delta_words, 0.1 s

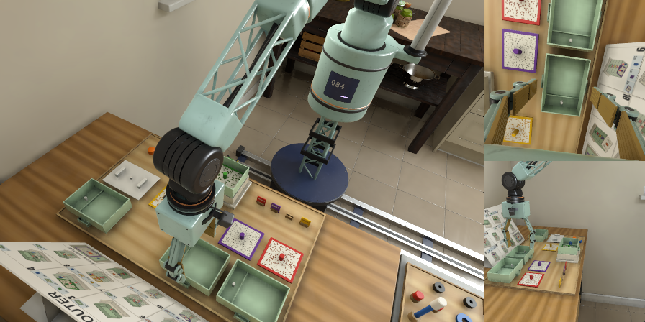R -56 692 323, 0 100 0, -47 0 -88, 123. Base. Camera 784, 6 73 68, 100 -9 0

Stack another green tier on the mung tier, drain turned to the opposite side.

R left 1 down 14 tipaway 0
